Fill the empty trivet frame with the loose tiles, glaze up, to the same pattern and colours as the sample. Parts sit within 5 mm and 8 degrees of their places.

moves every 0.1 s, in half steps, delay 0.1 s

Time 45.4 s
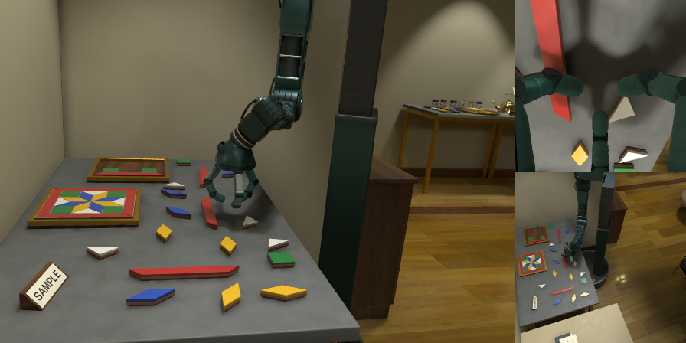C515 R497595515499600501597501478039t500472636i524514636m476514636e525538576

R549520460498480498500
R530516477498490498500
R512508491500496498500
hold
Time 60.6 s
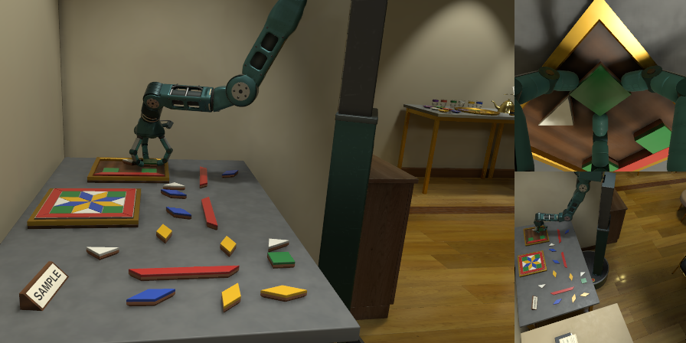C515 R420599619500600501544501410052t500466643i529517642m470517642e493532597

Ri501501503m499500503
hold
R500500500498500498500t500499501i499500500
R500490500t500499501m500500499e498488500
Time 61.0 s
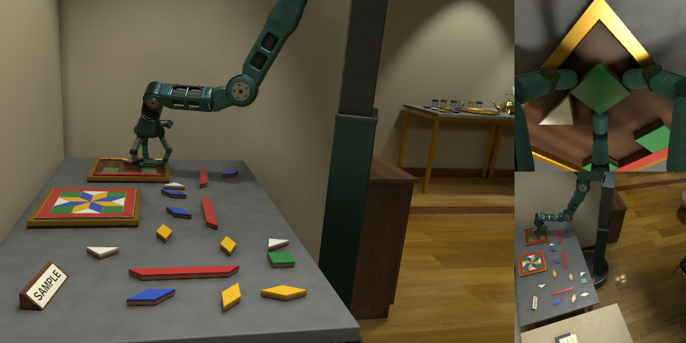C515 R420599619500600500544500410054t500465646i530518645m469518646e492532597

R500474500500500500500m500500499e500472500
R500462500t500498501i501501500m499501500e500460500
R500460500t500498499i503502500m498501500e500458500
R500466500t500498499e500464500
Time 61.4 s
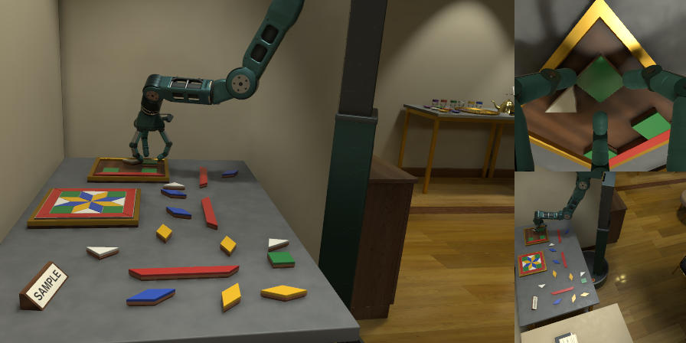C515 R420592619500600500544500410056t500463647i531518645m468518645e493525597

R500480500m498501500e500480500
hold
Ri501501500
hold
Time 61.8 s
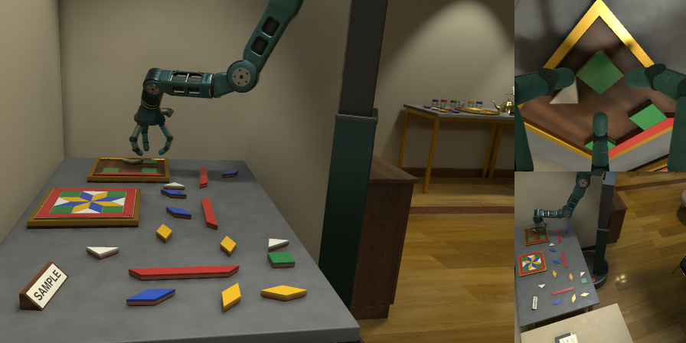C515 R420589619500600500544500410060t500462646i533519645m467519645e493522597

R500500500
Rt500500499i499500499m501500499
R505500493t500504494i496498493m504498493
R512500479500498500500t500505492
R527502455i496498494m504498494
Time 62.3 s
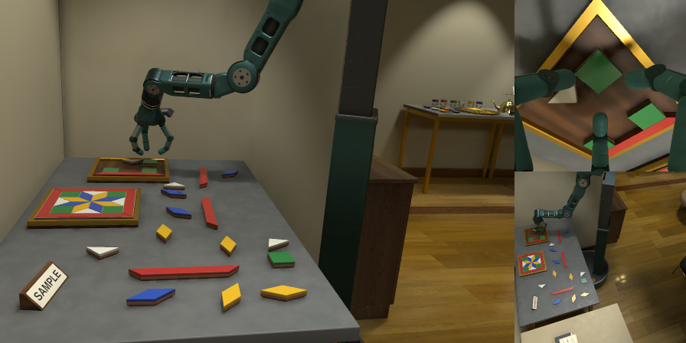C515 R422590616500600500545500411051t500466639i530517639m471517639e494523596

R540502432500496500500i498499497m502499497
R554504412500494500500t500501499
R561504398500492500500t500501501
R564504391500492498500t500500503i496498498m504498498
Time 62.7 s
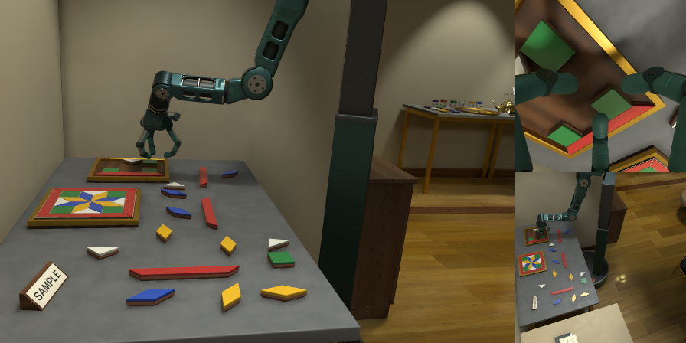C515 R434590596500600501549501413048t500467638i528516637m472516637e506527591

R564506391498492498500t500500501i500500499m500500499
R564506391498492500500t500501497i501500500m499500500
R561504390498490500500t500501497
R561504388498490498500
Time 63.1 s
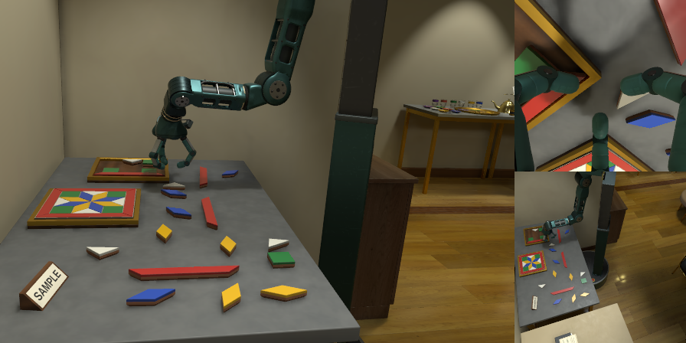C515 R446591575499600500554501416047t500468637i528516636m473516636e516529588

R563504389498490498500
R563504387500490498500
R563504387500490498500
R561506388498492498500
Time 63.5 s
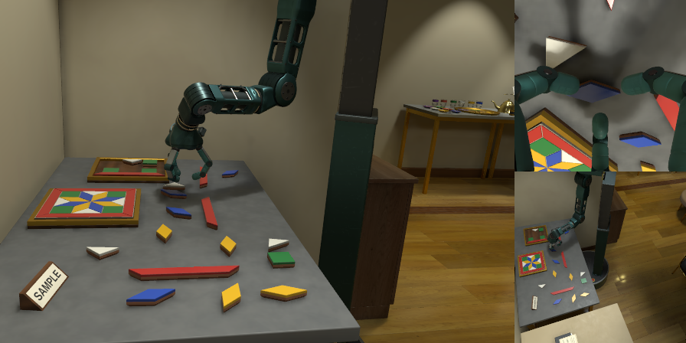C515 R462592547499600501561501421047t500468636i528516636m472516636e517528583

R563512389498492498500
R559518397498492498500
R551522409497494497500
R538522430497496497500
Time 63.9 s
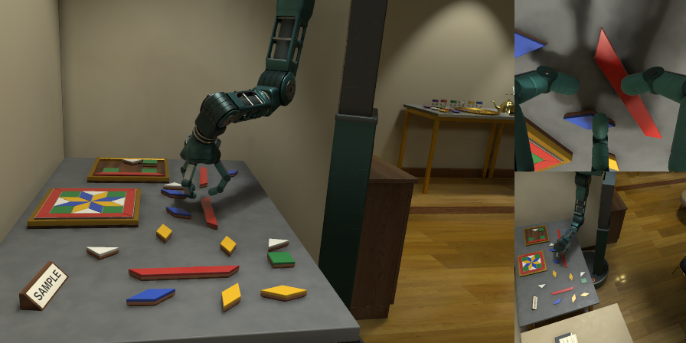C515 R474596526500600500565500424047t500468636i528516636m472516636e516526572

R525516455500496498500
R512510479
R503504493
hold
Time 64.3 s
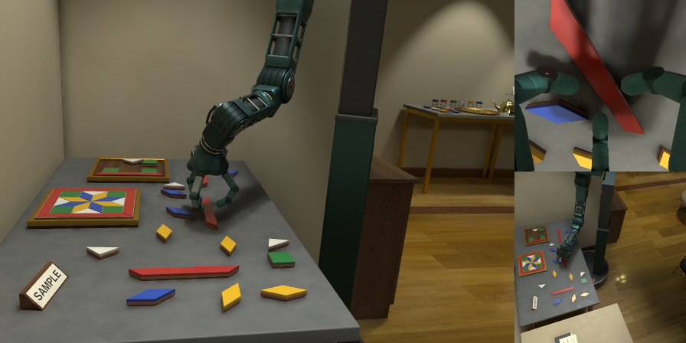C515 R476598522500600500566500425047t500468636i528516636m472516636e515525567

hold
R500504500
R500510498
R500516498
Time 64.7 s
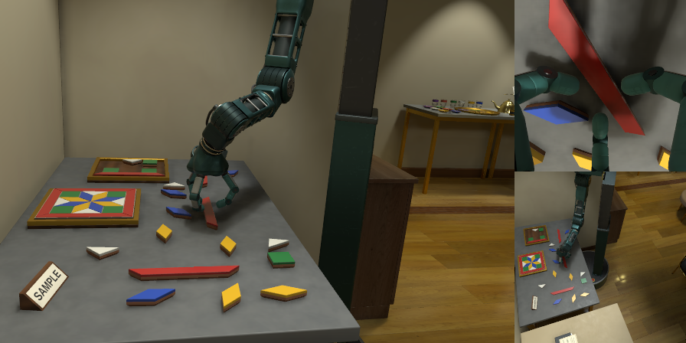C515 R476599522501600500566500425047t500468636i528516636m472516636e515524566

R500518498
R500514500
R500510500498500500500
hold
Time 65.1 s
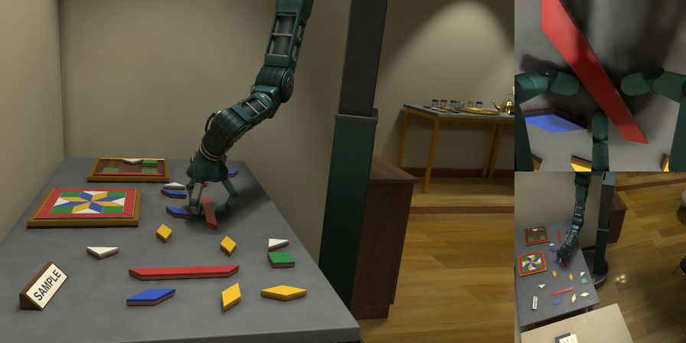C515 R476603522500600500566499425047t500468636i528516636m472516636e514524565

R500502500
hold
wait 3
Rt500505500i495497500m504497500
Rt500510500i491495500m509495500
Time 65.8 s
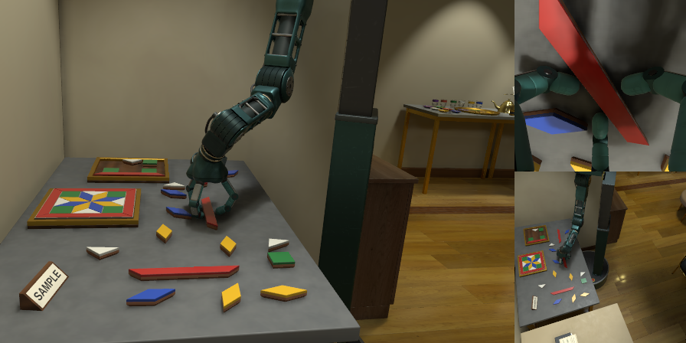C515 R476603522500600499566499425045t500469636i527516636m473516636e514524565

Rt500500499i499499499m501499499
Rt500503498i495497498m505497498
Rt500503500i500500501m503498500
Rt500504501i501500501m503498501
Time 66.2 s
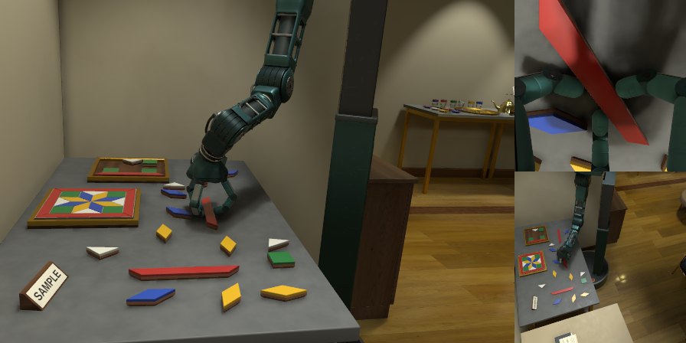C515 R476603522500600499566499425033t500475635i522513636m479512635e514524565

Rt500503501m499501501
Rt500499500i499499499m501500500
Rt500501499i495497498m504498498
Rt500503498i492495497m507496497
Rt500503499i494497498m504497498
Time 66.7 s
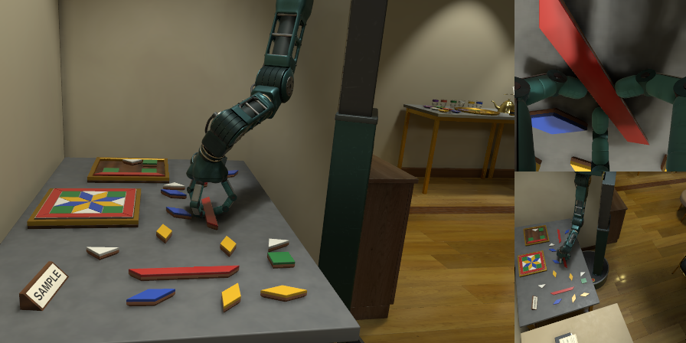C515 R476603522500600500566499425030t500477636i522512636m481511636e514524565

Rt500502498i494497497m504497497
Rt500502498
Ri493496496m504497497
hold
R500496500t500503499m505497497
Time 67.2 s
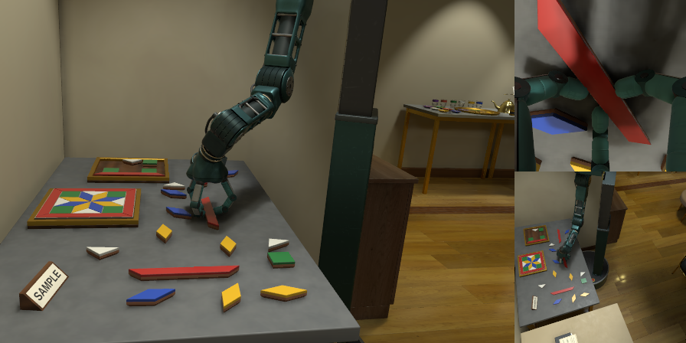C515 R476603522500600499566499425029t500478635i522512636m482511635e514524565

R500490502
R500482502
R500474500
R497470507t500503498i492496496
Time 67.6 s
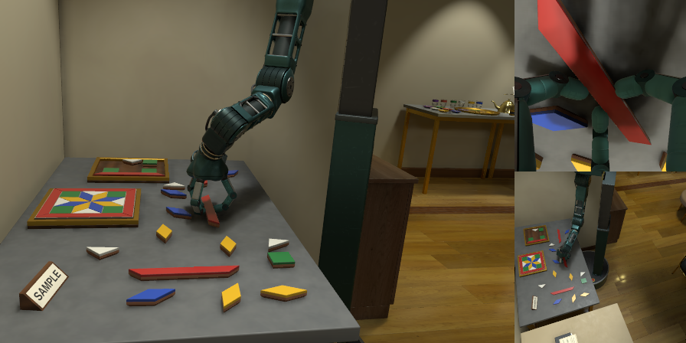C515 R476600522500600499566499425028t500478635i522512636m482510635e515524566

R490470519i492495496m505497497
R478476540t500504498i491495495m506496496
R465484565
R456490588
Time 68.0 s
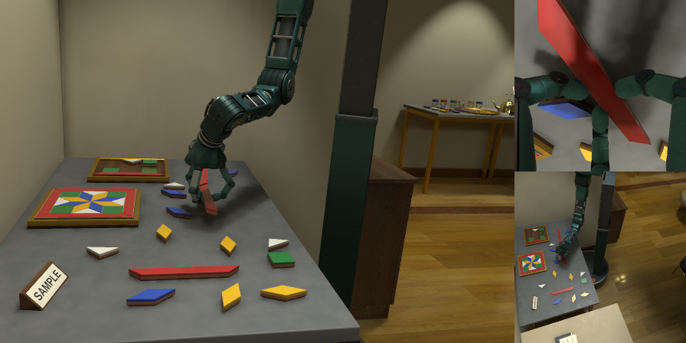C515 R473594528500600499566499425028t500479635i522513636m483510635e516527574

R447496602500502502500
R441498612
R441500612
R441500610
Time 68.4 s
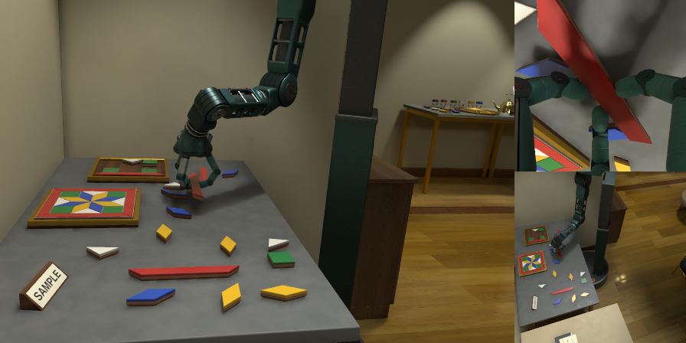C515 R461593551500600499565499424027t500479635i522513636m483510635e519529585

R441500610
R441500612
R441500612
R441500614502502502500
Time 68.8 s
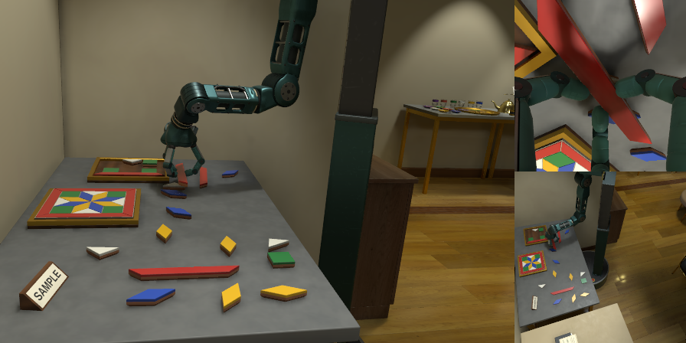C515 R448594575500600499565499424027t500479635i522513636m483510635e519529590

R439502612
R442502605
R449504593
R459504573
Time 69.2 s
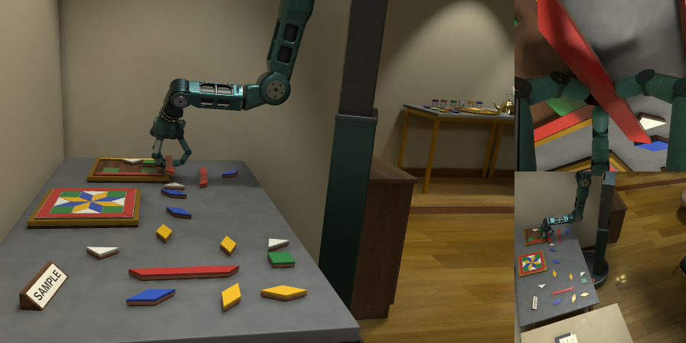C515 R436594599500600499565499424027t500479635i522513636m483510635e511528592

R472502547
R485500524
R495500507
hold
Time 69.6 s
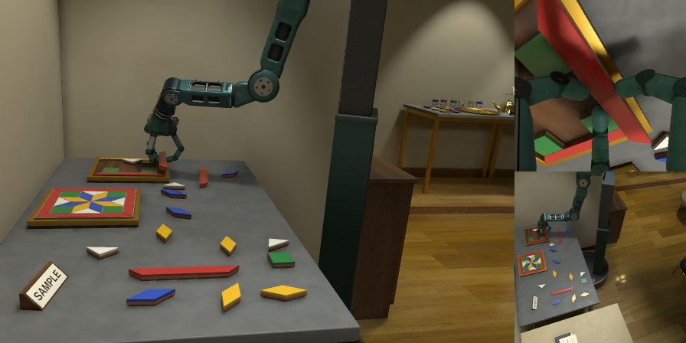C515 R431595608500600500565500424027t500479635i522513636m483510635e508527594

hold
hold
R498502500
R498506500500502500500
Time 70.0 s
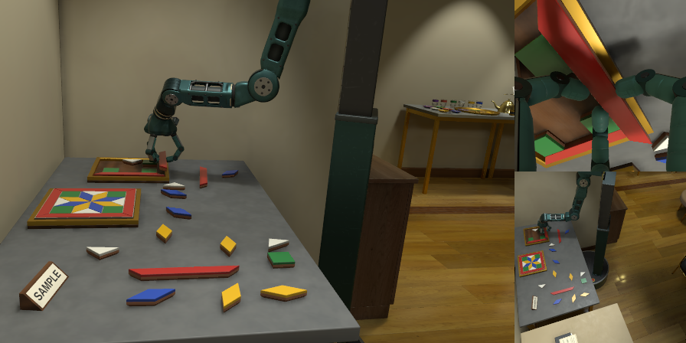C515 R431595608500600500565500424027t500479635i522513636m483510635e508527594

R498510500
R500510498
R498506498
R496504499
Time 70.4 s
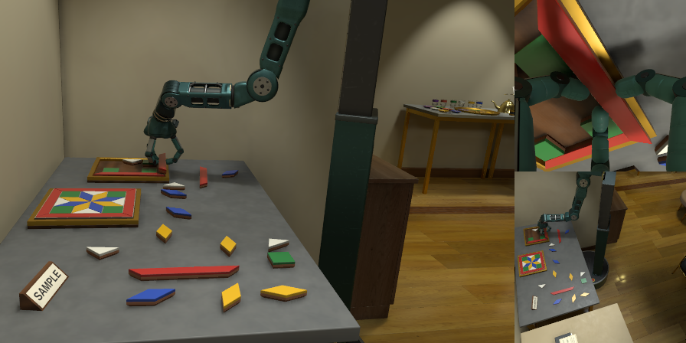C515 R430597608500600500564500423027t500479635i522513636m483510635e507527594

R496506501
R498508500
hold
R500502500
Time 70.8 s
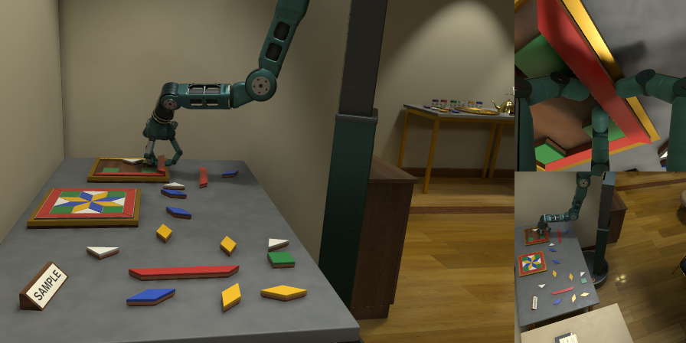C515 R430599608500600500564500423027t500479635i522513636m483510635e506527594

hold
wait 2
R502500500t500502498i492495495m504498497
Rt500498500i496498498m499500499
R500500500t500494501i501501500m494503501
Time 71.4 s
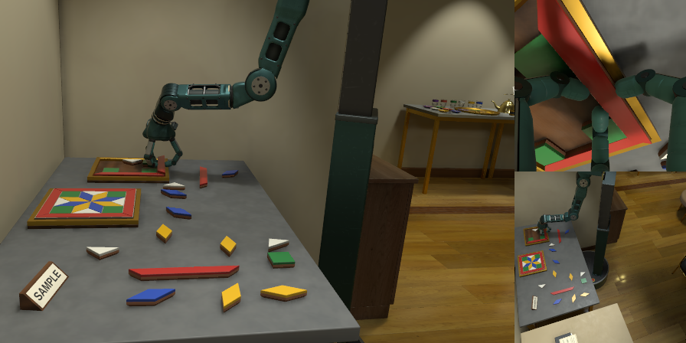C515 R430599608500600500564500423028t500479635i522513636m483510635e506527594

Rt500493502i503502500m492504502
Rt500493502i503502500m492504502
Rt500497500m496502501
R500498500t500499500
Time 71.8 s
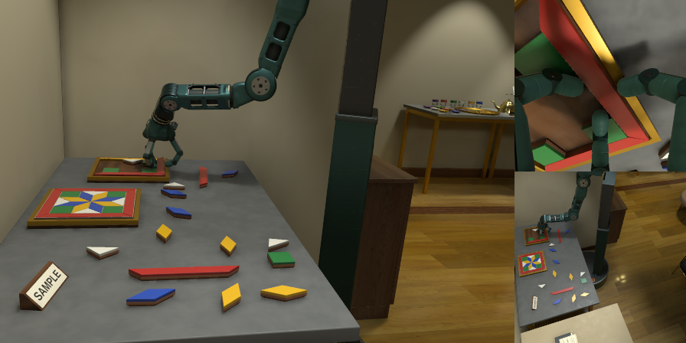C515 R430599608500600500564500423041t500471636i525514636m475514636e506527594

R500490500
R502484502
R512488506
R522494514
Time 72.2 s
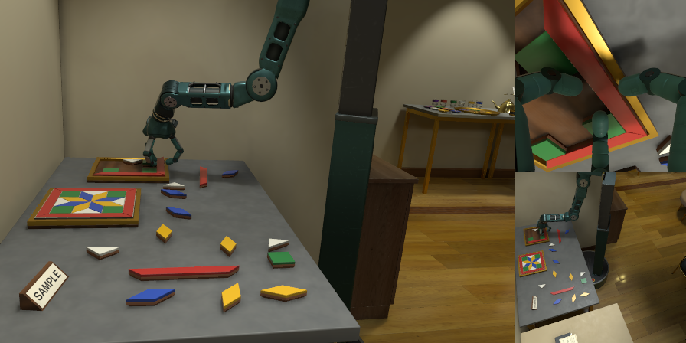C515 R431596609500600500564500423041t500471637i525515636m475514636e507527594

R524496517
R522500516
R512506508
R505510503
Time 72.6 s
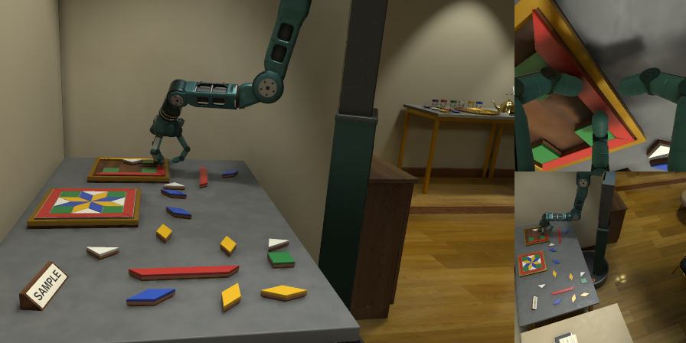C515 R435596612499600500564500423041t500471637i525515636m475514636e512528594

R500508500
R498506500
hold
hold
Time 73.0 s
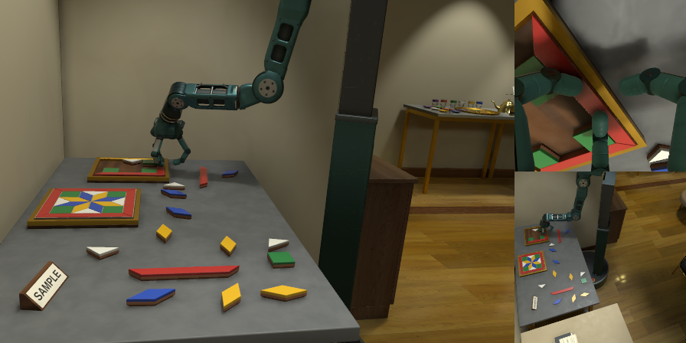C515 R435598612500600500564500423041t500471637i525515636m475514636e511528594

R502496500
R502492500
R500488498
R498486498
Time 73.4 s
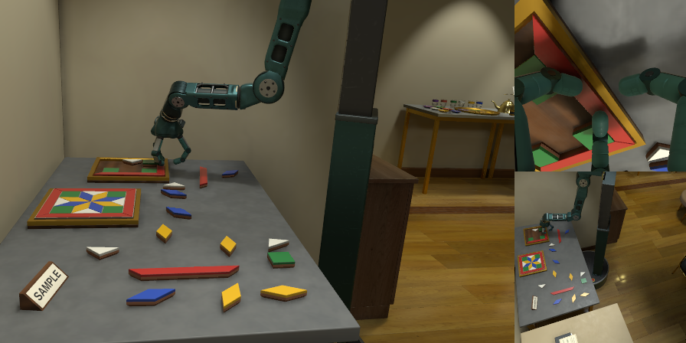C515 R435596612500600500564500423041t500471637i525515636m475514636e512528594

R500492500
hold
hold
hold
R504492491500496498500t500502500i499499500m501499500
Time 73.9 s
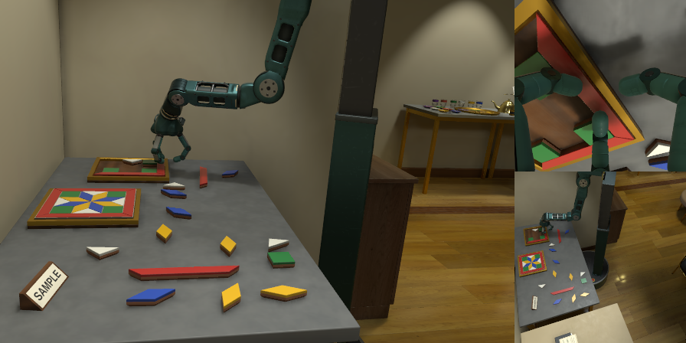C515 R435595612500600500564500423041t500471637i525515636m475514636e512528594

R507486476500492498500t500504498i496498498m504498498
R514488454500486500500t500501500i499500500m501499500
R520492434500480500500i500500501
R520496418500476500500
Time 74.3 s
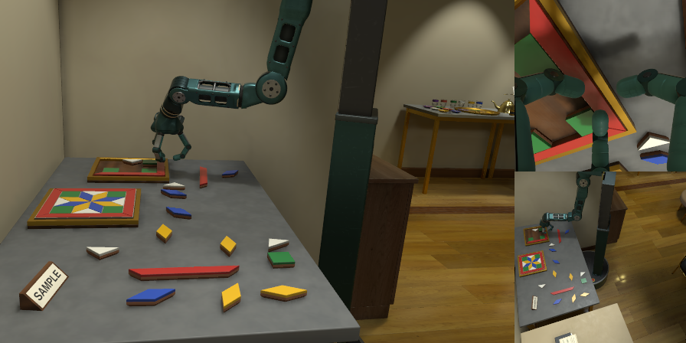C515 R437593604500600500570500429037t500473636i523514636m477513636e516529593

R516498406500472500500
R519506403500468500500
R526512406498468500500
R535520416498472498500
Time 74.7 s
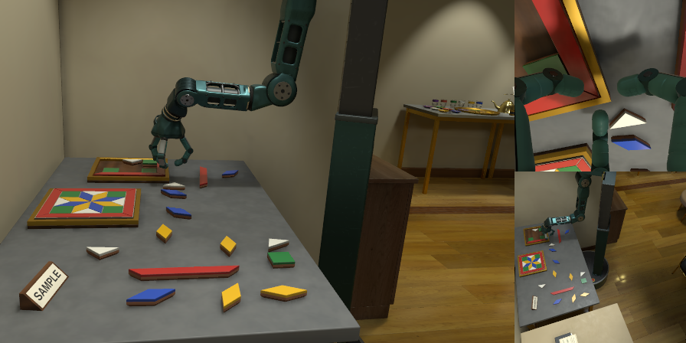C515 R442593584500600501584501446038t500473636i524514637m477514636e521529591

R536524431498476498500
R526522453498482500500
R516514472498488500500
R508508488
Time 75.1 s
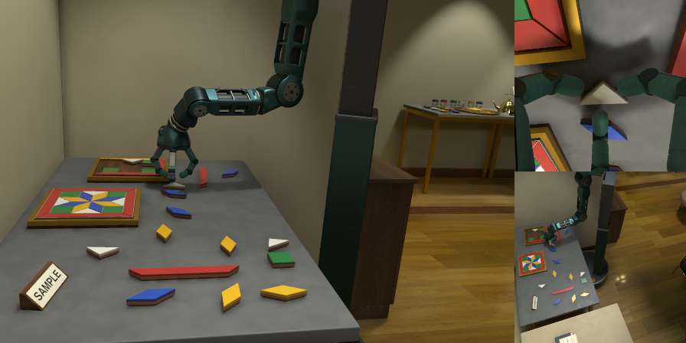C515 R449598570500600500592500461038t500473636i524514637m476514636e524530591

hold
hold
hold
R500508500t500503500i497498500m502499500
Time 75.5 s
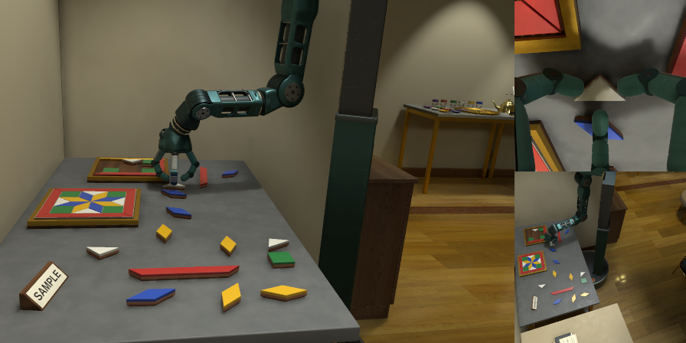C515 R449599570500600500592500462038t500473636i524514637m476514636e524530591

R500516500t500508500i492496500m507496500
R500514498t500506500i494497500m505497500
Rt500501499i497498498m503498499
Rt500499500i498499500m501499500
